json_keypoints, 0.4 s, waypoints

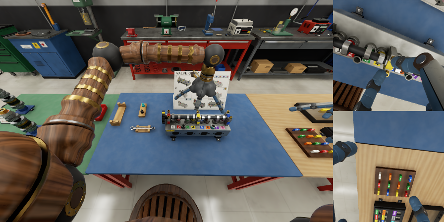R 528 -676 257, 0 -1 -100, 87 -49 0, 144, tips 0 -85 179, 145 0 158, 0 78 179, -146 0 158. L 597 -89 222, 0 1 -100, 97 -23 0, 19, tips 0 20 178, 136 0 166, 1 -19 179, -137 0 165. Base. Head 10 48. Camera 113 10 689, 65 12 -75, 18 -98 0
{"right": {"points": [528.1, -674.9, 377.1, 456.4, -636.1, 256.9, 599.4, -715.6, 257.4], "thumb": [0.0, -85.1, 179.0], "index": [145.3, 0.0, 157.8], "middle": [0.1, 78.1, 179.1], "ring": [-145.5, 0.0, 157.9]}, "left": {"points": [596.4, -89.9, 341.7, 615.6, -93.8, 221.7, 578.1, -84.8, 221.6], "thumb": [0.0, 19.7, 178.4], "index": [135.5, 0.0, 165.7], "middle": [0.6, -18.6, 178.5], "ring": [-136.9, -0.1, 165.3]}, "base": [0.0, 0.0, 0.000], "head": [0.176, 0.841]}

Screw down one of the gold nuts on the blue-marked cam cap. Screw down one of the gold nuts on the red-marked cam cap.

{"right": {"points": [549.8, -593.2, 376.2, 482.8, -584.4, 256.5, 615.8, -601.6, 255.9], "thumb": [0.0, -72.0, 179.0], "index": [145.1, 0.0, 158.0], "middle": [0.1, 59.4, 179.1], "ring": [-145.6, 0.0, 157.8]}, "left": {"points": [596.3, -65.2, 358.1, 613.3, -54.7, 238.1, 577.6, -70.4, 238.1], "thumb": [0.0, 19.8, 178.4], "index": [145.5, 0.0, 157.7], "middle": [0.6, -18.8, 178.5], "ring": [-145.8, -0.1, 158.1]}}
